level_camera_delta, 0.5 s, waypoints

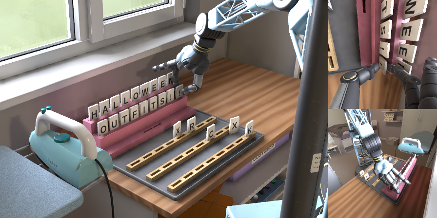R 78 708 1637, -32 91 27, -69 -41 59, 18, tips 0 -20 176, 30 116 165, 0 21 178, -30 73 186. Camera 823, 1 44 90, 100 -2 0

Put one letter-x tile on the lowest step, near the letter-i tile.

R498443485499498498501t500500500i500502498m500500500r500473503
